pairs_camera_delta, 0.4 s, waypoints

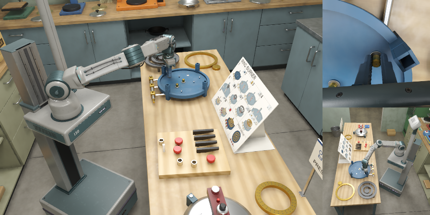R 50 -211 1698, 6 80 60, -33 -55 76, 15. Base. Camera 922, -5 -80 -60

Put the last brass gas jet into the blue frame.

position x=+1 y=+1 z=+1 rotation rx=+3.1 ry=+41.9 rz=+31.7 grip=-15 | base forward=+0 left=+0 turn_left=+0.0
